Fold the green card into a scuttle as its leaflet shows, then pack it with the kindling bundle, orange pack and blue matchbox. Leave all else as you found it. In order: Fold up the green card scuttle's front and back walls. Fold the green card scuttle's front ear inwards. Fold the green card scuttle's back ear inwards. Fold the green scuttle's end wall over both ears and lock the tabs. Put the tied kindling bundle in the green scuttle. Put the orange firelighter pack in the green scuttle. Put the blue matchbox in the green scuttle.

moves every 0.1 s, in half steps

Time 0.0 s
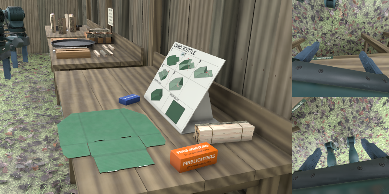C519 R376575493500600500502500400110e355533422 L358581580499600501498499600110e309536635

hold
B503499500
B510495502
B519490504
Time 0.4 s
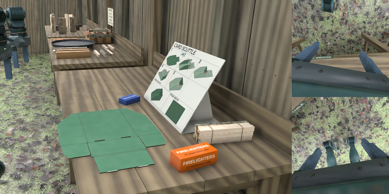C519 R378575492501600500502500400110e357533422 L360581579499600500497500600110e310536635

B529485505
B539480506
B547476508
B553473509
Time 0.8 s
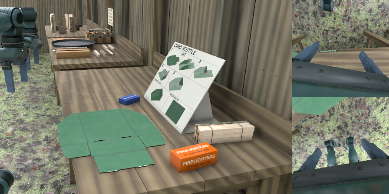C519 R396575486501600500504500400110e374533416 L376581572499600500495500600110e323536628

B557471510
B560470510
B561469510
B561469510
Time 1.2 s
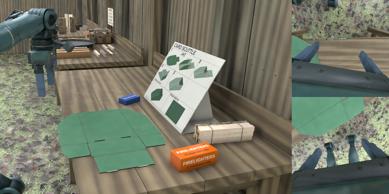C519 R422575478500600500507500400110e402533407 L400581563499600500492499600110e345536618

B559470510
B555473510
B550475509
B544478508
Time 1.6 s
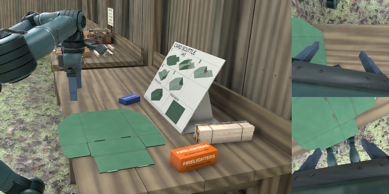C519 R446575471500600500510500401110e429533400 L421581556499600500490499599110e366536609

B535482506
B526487504
B516492502
B507496501
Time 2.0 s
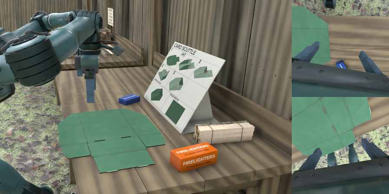C519 R457575468500600500511500401110e442533396 L431581553499600501488499599110e377536604

hold
hold
hold
hold
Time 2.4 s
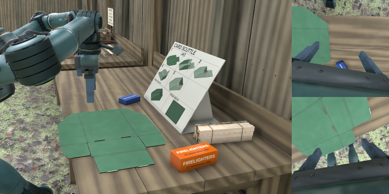C519 R457575469500600500511500401110e442533396 L431581553499600500488499599110e377536604

R494506508500508500500 L508502496500492500500
R484512518500518500500 L519506492500484500500
R477518528500528500500 L530510487500474500500
R473522532501534498500 L536512485500466500500
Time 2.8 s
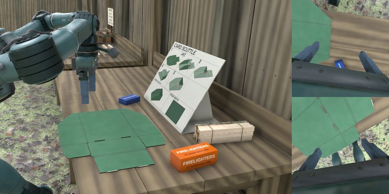C519 R453578473501600500496500400110e443533398 L435582551499600500475499597110e380535603

R471524536501536498500 L540514483500462503500
R468524536502536501500 L543514482500462503500
R468524536502538501500 L543514482500462500500
R468524536501538498500 L543512482500462500500
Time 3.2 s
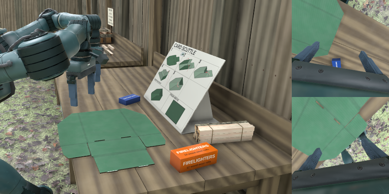C519 R447583481501600501469501405110e445533404 L444585547498600501449498586110e389532599

R470524537501538498500 L542514481500462500500e535482476
R470524537501538498500 L542514481500462500500e535484476
R470524537503538500500 L543512482500462500500
R470522537503538500500 L543514482500462500500
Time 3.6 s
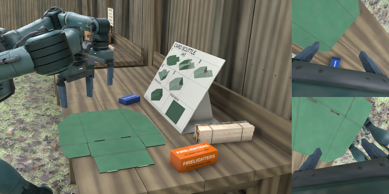C519 R441588489502600502445503417110e445532412 L453588543497600500427498568110e397530593

R469524534500538500500 L540514483500462500500
R468524536500538500500 L542514481500462500500
R470524537501538498500e496492542 L543514482500462500500
R471524536503538500500e493492542 L543514482500462500500
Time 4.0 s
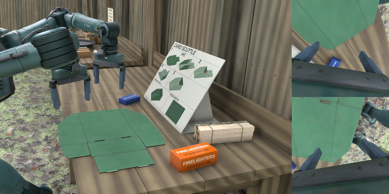C519 R434593497503600501424503435110e445531421 L462591539496600500411497545110e405529588

R471522536503536500500 L542512481500462500500
R471522536501536498500 L542514481500462500500
R472522534501536498500 L543514482502462501500
R473520532500532500500 L543514482502462501500
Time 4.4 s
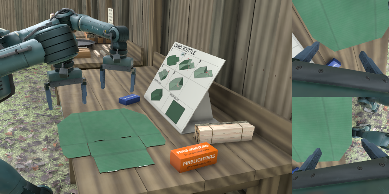C519 R428598504504600501410504457110e444531431 L471594535496600500402496518110e412530581

R479516524502526501500 L542512481500462500500e531498466
R485512516500518500500 L543512482500460500500e529498464
R493506510501510498500 L543514482500462500500
L542516481500462500500
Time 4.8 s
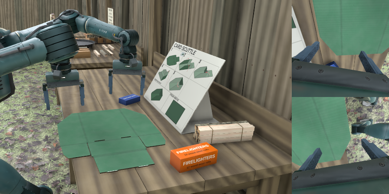C519 R426600507504600501405505468110e443531436 L480597531495600499401495490110e418530573

R500500500 L538512483500466500500
L532510487500470500500
L526508489500478500500
L519506492500484500500
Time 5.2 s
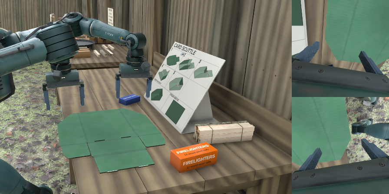C519 R426600507504600501405505468110e443531436 L486599529495600498405495470110e423533567

hold
L503500500501498498500
hold
hold
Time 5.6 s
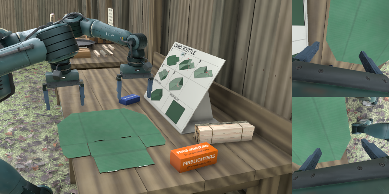C519 R426600507504600501405505468110e443531436 L487600528496600499405496468110e424533566

R503522500 L503522500
R507546498 L507546498
R510566497 L510568497
R510572497 L510574497
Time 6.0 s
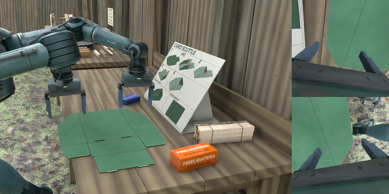C519 R427610507504600501405504468110e444535436 L488610528496600499405496468110e426537565

R508564499 L506564499
R507550498 L504550498
R506534499 L501536498
R504524501 L497526498
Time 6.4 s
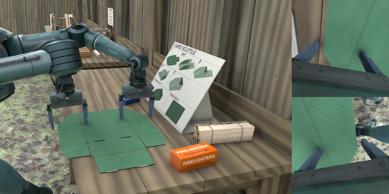C519 R428618507505600502405505468109e445540437 L488620527496600499405496468110e427543564

R510520503499500502500 L491514498
R516520505 L487508498
R518520503497500508500 L485504496501500498500
R519520504497500510500 L482504494e492486507
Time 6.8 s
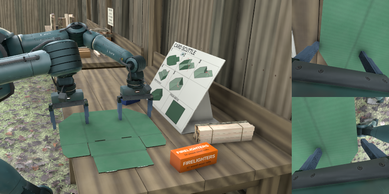C519 R430618507506600502405506468107e445540438 L487620527500600500405500469110e427543565

R519518504496500512500 L482502494500498500500
R512516501494498515500 L485502494501498498500
R508514499491498518500 L484500495504500495500
R507512500492500521500 L484498495503500492500
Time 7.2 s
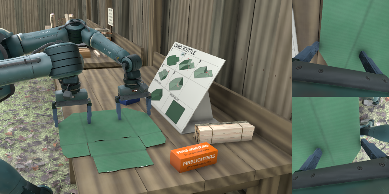C519 R431617508499600500405499468108e445542437 L487619527507600502405507469110e425540567

R507510500492500524500 L484498495504500491500
R509508502493500522500 L484496495504498491500
R510504500494500515500 L482492494
R512498501496500505500 L480488493
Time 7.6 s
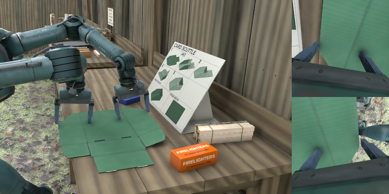C519 R431616508489599496406489468107e446544438 L486617527515599504406515469110e423536569

R515492504500500500500 L479482492497500510500
R510488503502500497487 L485480494496500515486
R491494496504500491500 L510492503495498516500
R474510488505500484476 L526512509494500518474
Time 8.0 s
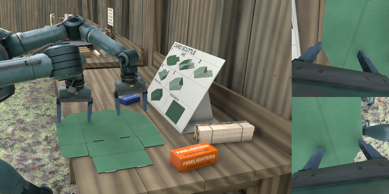C519 R432615508495600499405495468092e446543437 L485615526504600502405505468094e424536568

R465524486506500482500 L536526512493500520500
R464528488507500480478 L538528513493500520477
R471522488507500480500 L530522510493500520500
R477520490505500484500 L520514507492500517500
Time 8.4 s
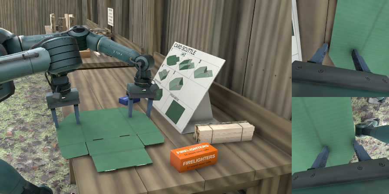C519 R426617506511599504406512469064e445538437 L492619528490599497406489468066e430545560

R489522494502500491500e494492511 L503508502496500509500
R498522499 L490504497
R503522500 L488504496
hold
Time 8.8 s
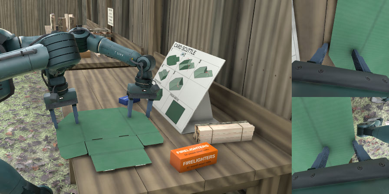C519 R426617506513599505406514469064e444536438 L491620528488599496406487468066e430547558

R503522500 L497504500
hold
R503518500 L499500502
R503500500 L499484502
R503478500500498500540 L497464500500500500540
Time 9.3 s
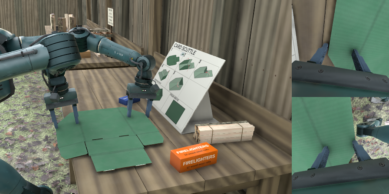C519 R426617506513599504406513469065e444536438 L490619528487599496406486469066e430546559

R502452501498498503540 L492450497502500494540
R500440503496500509540 L485448494503500490540
R501452506496500512500 L484460495504500488500e480454523
R499470504496500512500 L488476496504500491500e484466515
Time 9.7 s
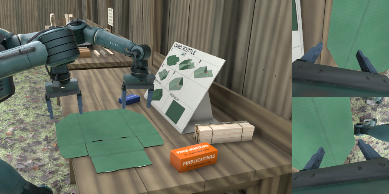C519 R426607506507600502405508468097e444533436 L488609527493600497405493468097e426538563

R499486502 L492490497
L497498498501500498500
hold
hold
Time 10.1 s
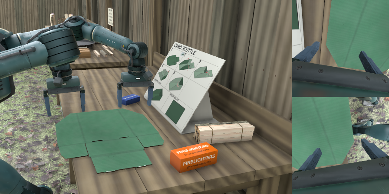C519 R426605507504600501405504468110e444533436 L487607527496600499405496468110e425536564

hold
hold
R502524501 L500526500
R504546501 L499548502
R504552501 L499558502
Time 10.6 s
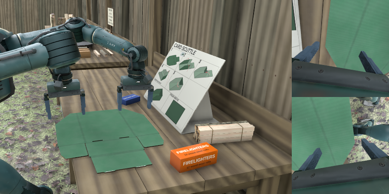C519 R427610507504600501405504468110e444535437 L487612527496600499405495468110e426538564

R503544502 L500548500
R503536502 L498538499
R504528501 L497526500
R509514502 L491516498
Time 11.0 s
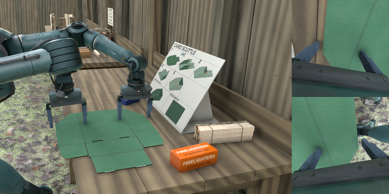C519 R427618507504600501405504468110e445540438 L487620527496600499405496468109e427542564

R514504505 L485506496
R518504506500500503500 L480506493500500500500
R514502505498500506500 L480506493501500498500
R510502503497500508500 L486504495502500497500
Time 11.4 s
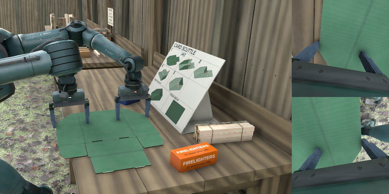C519 R429618508502600501405503468110e445541438 L485620526499600500405499468110e426541566

R510500503497500508500 L486504495501500496500
R510498503497500510500 L486502495502500494500
R510496503495500514500 L486500495504500491500
R510494503494500515500 L486498495506500489500
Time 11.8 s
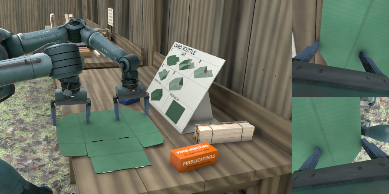C519 R429617508495600498405494468110e445543438 L485619526507600502405507469110e424538568

R512492504494500515500 L485496494504500488500
R512488504 L484494495
R514484505502502501500 L482488494500500503500
R518478506503502492500 L483482492498500509500
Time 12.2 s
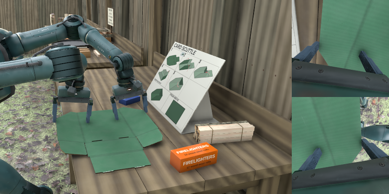C519 R430615508487599495406486468110e446544438 L484617526514599504406514469110e422535570

R519476504504502488486 L483480490495500514486
R504490501506500485500 L496496495494500518500
R489510494507500480472 L512518504493500522475
R482524491508500476500 L521534506491500526500
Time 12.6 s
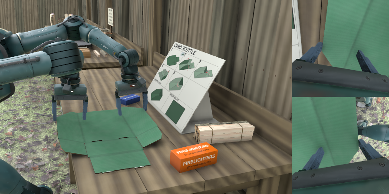C519 R428613507495600498405495468090e445540437 L486615527506600502405506468089e424537567

R480526490509500474475 L522534507490500527477
R482520491510500477500e490474510 L521526506492500524500
R486512492507500480500 L515516504493502520500
R498506499504500488500 L500508497496502512500
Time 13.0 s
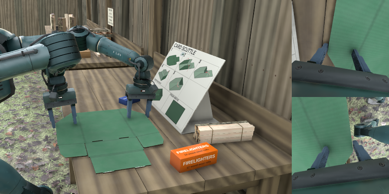C519 R423617506511599504406512468065e443536439 L490620528489599497406488468065e430546560

R511502506 L488506496496500505500
L488506496
R504500501
L491506496
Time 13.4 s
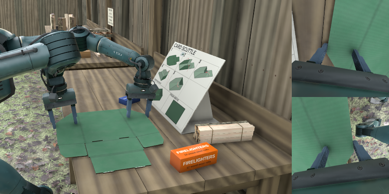C519 R424618506512599504406513468066e443536439 L490620528489599496406488468067e429546560

hold
R506498502 L491504496
R509492504500502500500 L490498493498502506500
R514484508499504502500 L490488490498504509500
R517476508500504503500 L490476490
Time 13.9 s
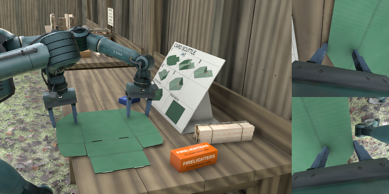C519 R424617506510599503406511469067e443536439 L490619528487599496406487469068e430546560

R518472506502502501500 L487472490497502508500e499480494
R519470504500500500500 L483470490496502509500e500484497
R520468507500500500500 L480468490496500512500e501488496
R520472507500500500500 L476466489493500520500
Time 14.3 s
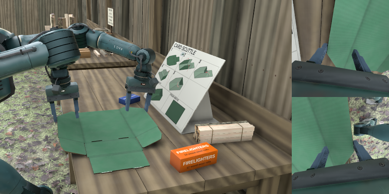C519 R426611507507600502405507469067e443534437 L489612527484599495406483470068e429542559

R521474506500502500500 L471462488489500524490
R522478507 L468474483477498520500
R526480509 L466494479466494512484
R526482509 L467510480463490500500
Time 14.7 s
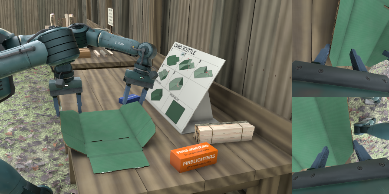C519 R429606508506600502405506470066e443533437 L484606525474595481409469471050e428543562

R524484508502500494491 L470520477464488491482
R521486506503500492500 L478526476468488483500
R518488506504500491480 L485526476471488476481
R522490507504500488500 L492524477472492474500
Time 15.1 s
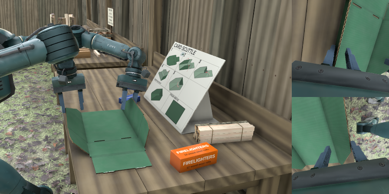C519 R432603509509600503405510470050e443531436 L480611521488590458408474470024e420547577

R526494509504500488500 L496520479476494475483
R532496511503500490500 L500514487488496476500
R539496512503500492500 L499504494498500476489
R540494513504498491500 L498500496504500481500e484488515
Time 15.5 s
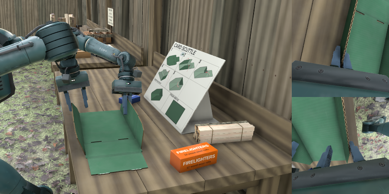C519 R438602511516599504406516470046e442530437 L480614518506586449405489470002e414550585

R539494514505500486500 L498500496504500488500
R538494513506500482500
R539496514507500480500
R540500513508500479500 L497500498500498500500
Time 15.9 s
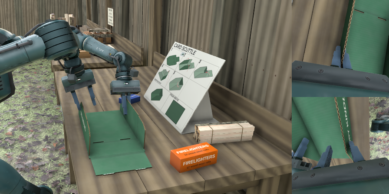C519 R445601513526596508408527471046e442529437 L480614518511586451405495471002e413548586

R539504514510500477500
R536508512508500479500
R532510511505500484500
R524508508504500488500
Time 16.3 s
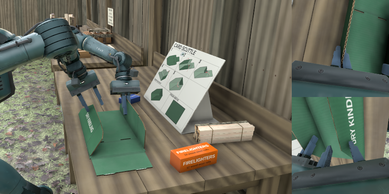C519 R452603515538592512413540473046e441528438 L480614518511586451405495470002e413548586

R512504504
R482488487498498506500
R454472468493494520494
R439464452492484521500
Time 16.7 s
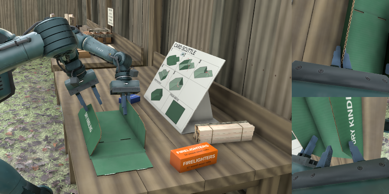C519 R448601513534593512411536470044e442527436 L480614518511586451405495470002e413548586

R440464440493476520460
R451468428495470514460
R461472418496466509500e503484410
R474478408498464506500e498490396
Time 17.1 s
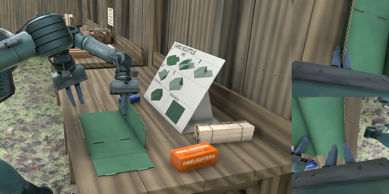C519 R438594499522597514416526452013e442524420 L480614518511586451405494469002e413548586

R481482401499464504500
R488486399500464503500
R491488398500464500500
R495496399500464500500
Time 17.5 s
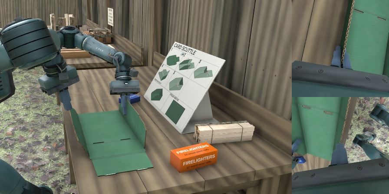C519 R435591478517597519431525432000e440526395 L480613518511586451405494470002e413548586

R500502403502464501500
R505506419502470501500e458532396
R507506438503476500500
R504504465
